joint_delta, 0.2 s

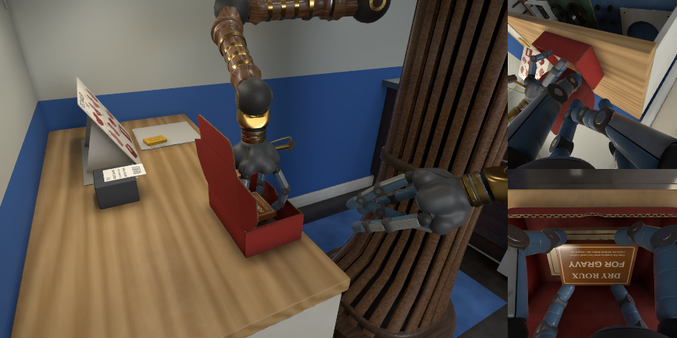R joints 22 89 -114 100 84 -67 34, 631 -7 920, -1 0 -100, 71 71 -1, 102, tips 0 -61 179, 57 -3 178, -4 61 178, -60 4 178. L joints 92 91 -132 136 53 -6 4, 492 247 993, 50 -65 -57, -35 46 -82, 0, tips 0 -29 159, 32 -5 189, -1 -37 190, -32 -3 189. Torso joints 419. Base. Camera 951 608 1382, -41 -79 -46, -89 46 1

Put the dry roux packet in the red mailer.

R496492488493490513502485t500513497i487511497m511482496r515488497 L501502502502501500501500t500499499i501500500m500503499r500500500 T498 B500500500
